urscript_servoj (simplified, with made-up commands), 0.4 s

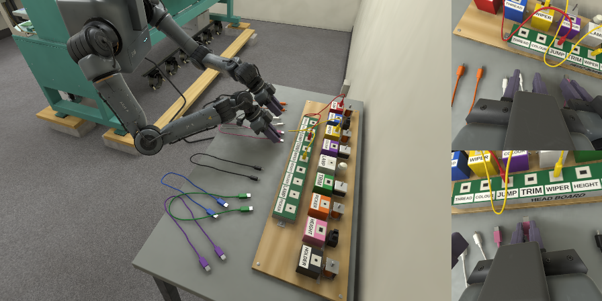R joints 27 20 -29 94 -10 -71 50, 664 -197 42, 70 -10 -71, -15 -99 0, 15. L joints 45 -2 -49 76 -8 -72 51, 670 -75 88, 70 -10 -71, -14 -99 0, 30. Torso joints 388. Base. Camera 568 -1006 734, -9 71 -69, 99 13 0
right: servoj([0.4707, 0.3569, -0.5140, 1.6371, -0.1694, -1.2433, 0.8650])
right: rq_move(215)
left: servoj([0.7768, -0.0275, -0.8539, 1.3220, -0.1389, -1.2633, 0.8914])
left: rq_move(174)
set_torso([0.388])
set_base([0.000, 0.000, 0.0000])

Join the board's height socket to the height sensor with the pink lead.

right: servoj([0.3721, 0.3400, -0.2467, 1.6751, -0.3895, -1.1751, 0.7792])
right: rq_move(255)
left: servoj([0.8465, -0.1235, -0.9729, 1.1737, -0.0288, -1.2691, 0.9560])
set_base([0.000, 0.000, -0.0001])
